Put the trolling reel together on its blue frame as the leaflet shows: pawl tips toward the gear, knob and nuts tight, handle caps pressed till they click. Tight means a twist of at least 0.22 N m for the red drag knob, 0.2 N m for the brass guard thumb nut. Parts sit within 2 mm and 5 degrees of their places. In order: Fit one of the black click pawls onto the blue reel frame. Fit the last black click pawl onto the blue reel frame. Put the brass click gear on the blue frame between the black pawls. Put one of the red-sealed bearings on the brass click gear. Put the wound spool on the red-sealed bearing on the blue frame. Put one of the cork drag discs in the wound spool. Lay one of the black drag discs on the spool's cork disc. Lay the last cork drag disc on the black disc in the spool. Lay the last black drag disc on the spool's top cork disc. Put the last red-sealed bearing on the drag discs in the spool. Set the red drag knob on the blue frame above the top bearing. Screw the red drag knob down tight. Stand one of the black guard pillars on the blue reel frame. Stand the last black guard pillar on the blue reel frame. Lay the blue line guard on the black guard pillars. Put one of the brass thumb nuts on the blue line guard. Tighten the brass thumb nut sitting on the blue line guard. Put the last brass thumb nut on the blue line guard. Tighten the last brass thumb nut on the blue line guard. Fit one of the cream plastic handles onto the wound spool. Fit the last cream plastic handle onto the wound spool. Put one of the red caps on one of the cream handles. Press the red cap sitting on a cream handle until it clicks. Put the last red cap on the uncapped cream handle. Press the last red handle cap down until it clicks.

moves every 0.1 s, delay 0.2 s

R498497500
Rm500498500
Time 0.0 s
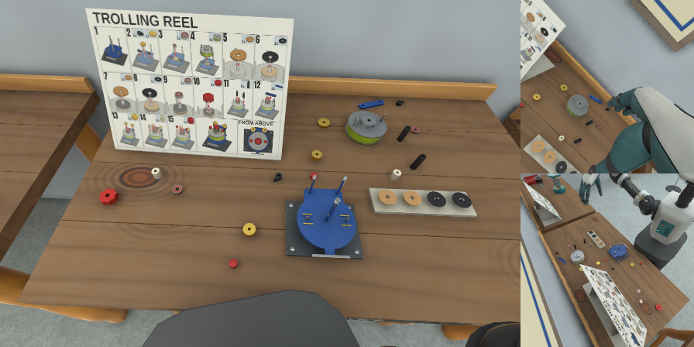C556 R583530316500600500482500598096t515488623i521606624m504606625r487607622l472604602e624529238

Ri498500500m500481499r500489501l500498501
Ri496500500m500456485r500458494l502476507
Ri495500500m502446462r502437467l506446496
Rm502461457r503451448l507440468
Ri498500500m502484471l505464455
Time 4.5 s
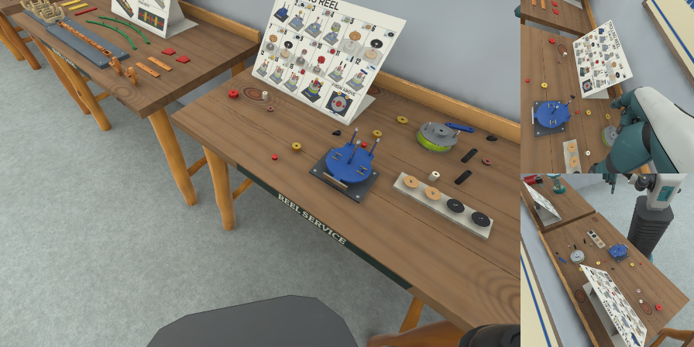C553 R582529320500600501482499598072t515488623i515606624m506544574r490540566l478539559e620521233

R499479502e502480501
R498479501500500500500e502480501
R497478501e501478500
R497478501e501478501
R497479502e502481502
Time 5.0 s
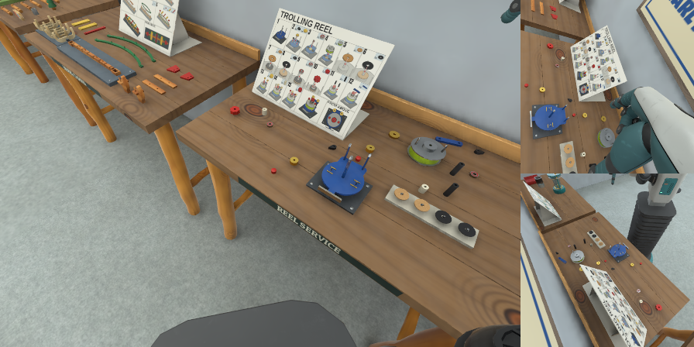C551 R581530324500600501482499598072t515488623i515606624m506544574r490540566l478539559e617516234

R497482502e506488506
R498487502e511501513
R499493502499500500500e509506512
R498498502
hold
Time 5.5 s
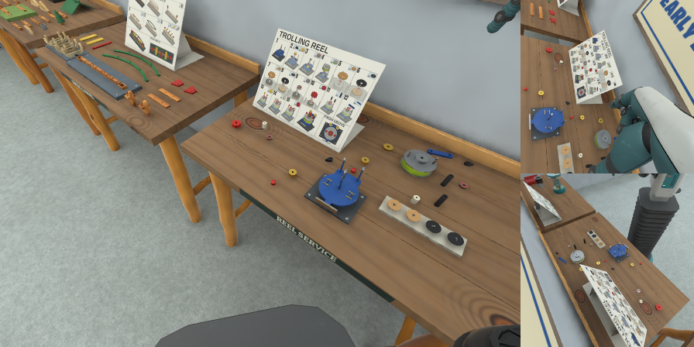C550 R581533327500600500482500598072t515488623i515606624m506544574r490540566l478539559e619520238

hold
hold
hold
hold
R498500505500498499500
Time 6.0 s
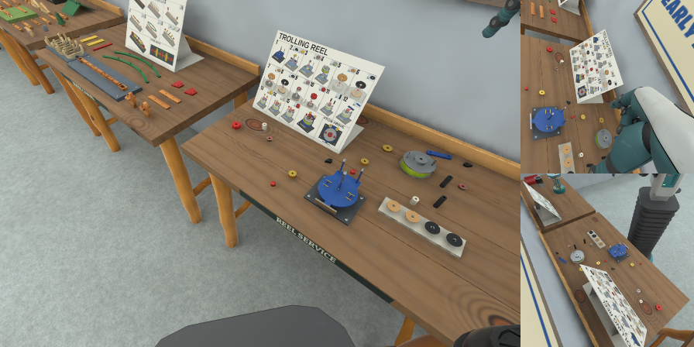C550 R581533326500600500482500598072t515488623i515606624m506544574r490540566l478539559e619519238

R498506510500496499500
R497513515499493499500
R497520521499489499500
R496527526499487499500
R495534528500485499500
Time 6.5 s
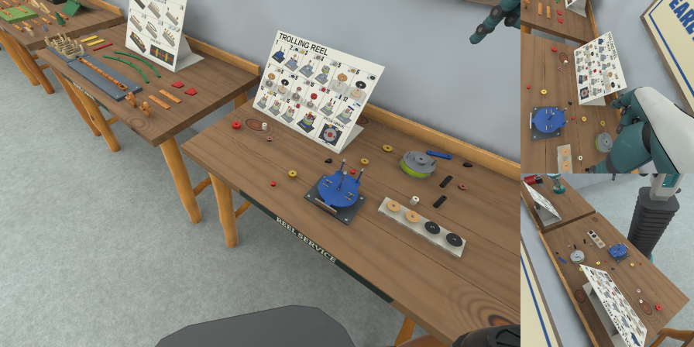C550 R581538331501600499475501597072t515488623i515606624m506544574r490540566l478539559e620522242

R494540530500484499500e507542535
R493546530500483499500
R493550528500484499500
R490554525500484500500e499550526
R490554522501485501500e496549522
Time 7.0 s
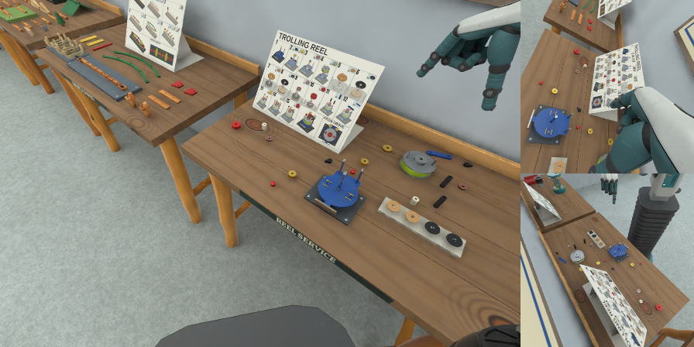C550 R578562346502600498446503584072t515488623i515606624m506544574r490540566l478539559e623543260

R490554518501486501500e494547517
R491549513501489501500
R491543509501491501500
R491536505501493500500
R493527503501495500500
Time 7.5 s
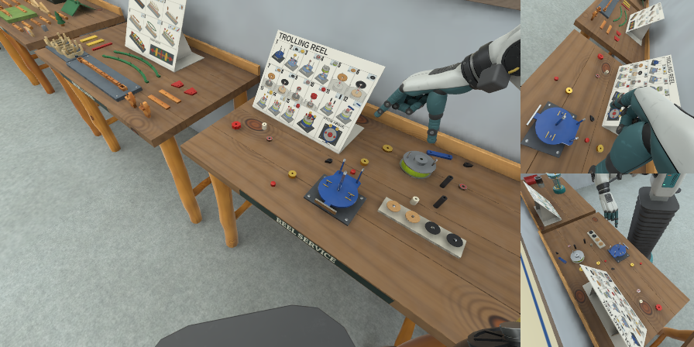C550 R574589354500600499429501570072t515488623i515606624m506544574r490540566l478539559e620566268

R495517501500496500500
R497506501
hold
R499498500
hold
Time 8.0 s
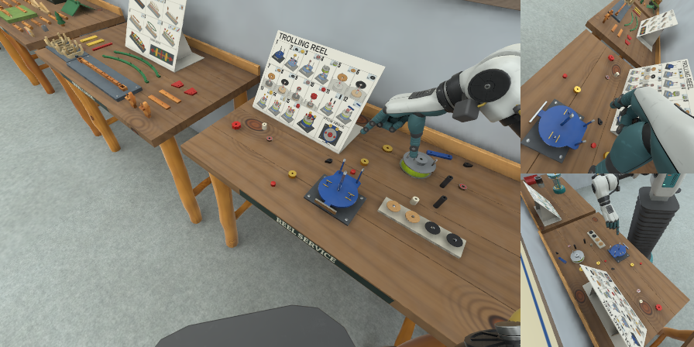C550 R572598355500600500425500566072t515488623i515606624m506544574r490540566l478539559e617574269

hold
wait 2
R498497500
R497496500
hold
hold
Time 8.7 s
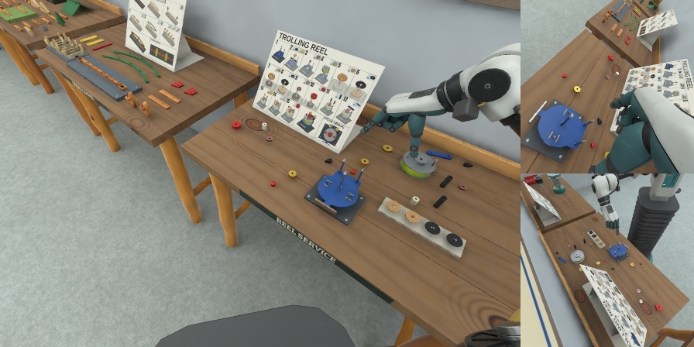C550 R572597355500600500425500566072t515488623i515606624m506544574r490540566l478539559e618573269

hold
R497501505t500511502i500489502
R495506513
R492517522t500512500i500487499
R490528528t500509496i500489492
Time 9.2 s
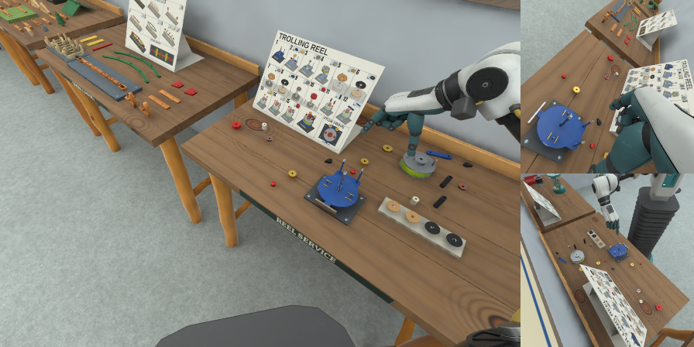C550 R572598356500600500425500566062t515494625i515598626m506544574r490540566l478539559e616576271

R488536531t500509492i500488486
R488539532t501512484i501489485
R489540532t500510486i501490490
R489540531t500511490i501490496
R489540531t501511496i501494499
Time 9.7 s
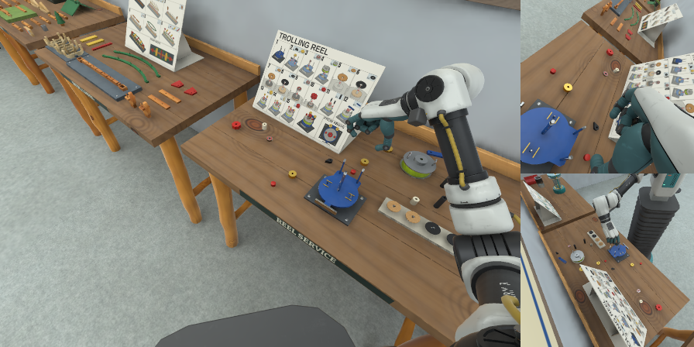C550 R566616373499600499425500566031t516514610i516576609m506544574r490540566l478539559e588603288

R489540532t501507499i501495500
R490541531t501504499i501496498m500500499r500500499l501500499
R491542529t500499500i500498500m501500500r500501500l501500500
R493541524t500501500m500500501
R495539518t500504499i501494499m500500499r500500499
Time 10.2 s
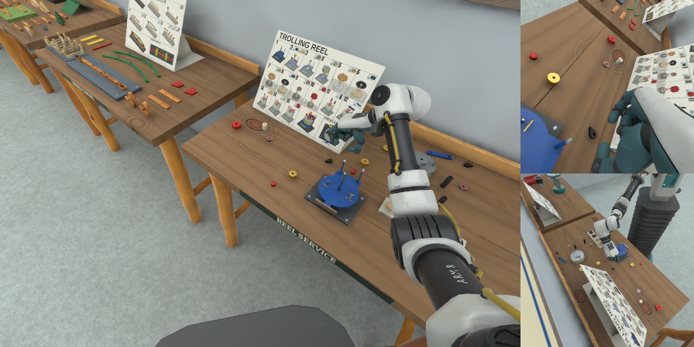C550 R561638389499600498425501566016t517524606i518567607m506544574r490540566l479539559e569605299

R498531509t501512496i502488495m500500497r500500497l500500498
R500522503t500500501i499502500m500500501r500499500l500500501
R501510500i499507502m500500502r500500501l500500501
R500503499t500494502
Rt500498500
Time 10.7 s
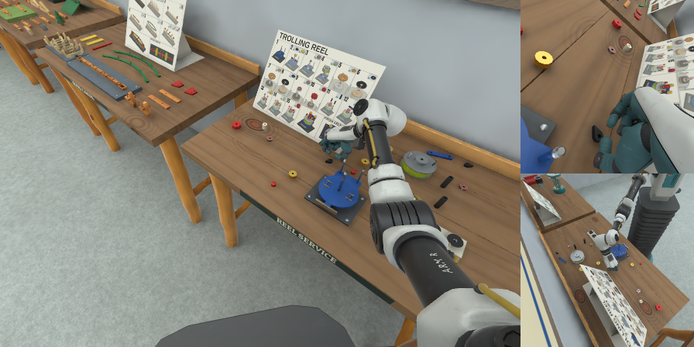C550 R560653394500600499425501566009t517530605i518563606m506543574r490540565l479539559e563603303

hold
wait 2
R500498498
hold
R500497497
R500497498
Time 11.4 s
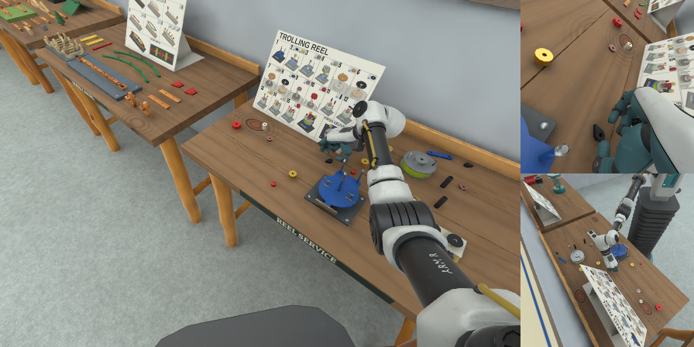C550 R560653394500600500425500566015t517526606i517568607m506544575r490540566l479539560e563604302

hold
hold
R499498499
R499502500
R498510502
R498514502
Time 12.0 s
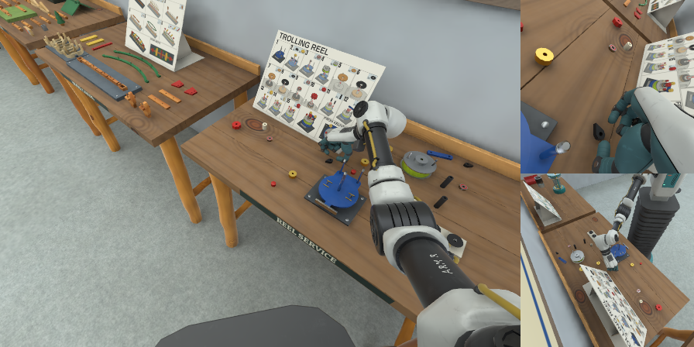C550 R560653394500600500425500566015t517526606i517568607m506544575r490540566l479539560e563604302

R498513501501500500500
R499509500
R499506498
R499502498
hold
